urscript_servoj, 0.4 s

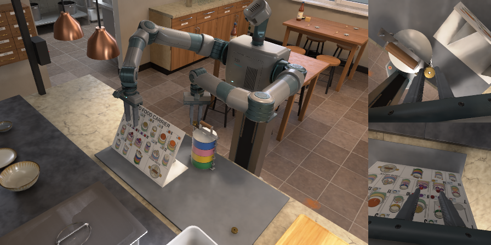R joints 112 32 -123 81 -68 73 39, 704 -259 250, 0 0 -100, 1 -100 0, 49. L joints 96 12 -91 112 -85 89 148, 472 -41 247, 0 0 -100, 74 -67 0, 26. Torso joints 822. Base. Camera 1393 709 1102, -60 -54 -59, -69 72 4
servoj([1.9483, 0.5586, -2.1479, 1.4066, -1.1863, 1.2750, 0.6878]) # right
rq_move(158) # right
servoj([1.6669, 0.2090, -1.5836, 1.9595, -1.4828, 1.5448, 2.5864]) # left
rq_move(203) # left
set_torso([0.822])
set_base([0.000, 0.000, 0.0000])

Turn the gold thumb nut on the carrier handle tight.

servoj([1.6458, 0.2066, -1.5588, 1.9590, -1.4970, 1.5740, 1.6137]) # left
rq_move(215) # left
